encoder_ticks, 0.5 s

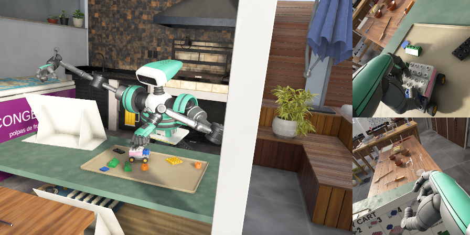R joints -16 108 55 68 136 -67 28, 580 -421 338, 20 80 -57, 97 -25 -1, 22, tips 16 21 106, 17 73 107, 6 44 74, -10 40 66, -22 39 59. L joints 72 64 -43 126 65 -82 37, 510 197 64, 1 -1 -100, -96 26 -1, 15, tips 16 -26 106, 17 -67 109, 6 -45 64, -10 -43 57, -22 -42 51. Torso joints 152. Base. Camera 1514 989 568, -83 -49 -25, -52 85 7
1865,3277,2671,2825,3596,1286,2372,22,16,21,106,17,73,107,6,44,74,-10,40,66,-22,39,59,2866,2777,1557,3477,2791,1115,2474,15,16,-26,106,17,-67,109,6,-45,64,-10,-43,57,-22,-42,51,152,0,0,2048

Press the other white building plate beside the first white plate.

1865,3277,2671,2825,3596,1286,2372,23,16,21,106,17,73,107,6,44,74,-10,40,66,-21,39,59,2866,2777,1557,3477,2791,1115,2474,18,16,-23,106,17,-71,108,6,-42,70,-10,-41,62,-22,-41,54,152,0,0,2048
